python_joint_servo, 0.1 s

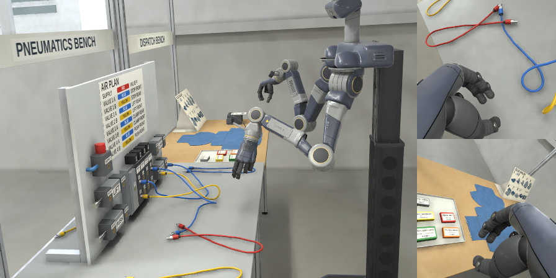R joints 31 34 10 121 -3 -106 -6, 412 -459 1151, 16 -13 -98, 77 -60 21, 27, tips 15 26 124, 24 68 126, 6 68 125, -10 40 66, -21 39 59. L joints 45 33 -61 100 4 -105 105, 501 264 976, 25 -27 -93, -14 -96 23, 28, tips 16 -25 125, 24 -68 125, 6 -68 125, -10 -40 66, -22 -40 59. Torso joints 691. Base. Camera 324 2021 1557, 16 -96 -24, -99 -15 -5
right.servo_j([0.541, 0.594, 0.174, 2.116, -0.049, -1.845, -0.099])
right.gripper.move(0.027)
right.move_thumb(0.015, 0.026, 0.124)
right.move_index(0.024, 0.068, 0.126)
right.move_middle(0.006, 0.068, 0.125)
right.move_ring(-0.010, 0.040, 0.066)
right.move_little(-0.021, 0.039, 0.059)
left.servo_j([0.792, 0.583, -1.068, 1.740, 0.064, -1.832, 1.825])
left.gripper.move(0.028)
left.move_thumb(0.016, -0.025, 0.125)
left.move_index(0.024, -0.068, 0.125)
left.move_middle(0.006, -0.068, 0.125)
left.move_ring(-0.010, -0.040, 0.066)
left.move_little(-0.022, -0.040, 0.059)
torso.move(0.691)
base.move(0.000, 0.000, 0.000)

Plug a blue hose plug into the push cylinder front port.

right.servo_j([0.541, 0.595, 0.173, 2.116, -0.050, -1.847, -0.099])
left.servo_j([0.963, 0.557, -1.107, 1.753, 0.045, -1.767, 1.660])
left.move_index(0.023, -0.068, 0.125)
left.move_little(-0.021, -0.040, 0.058)
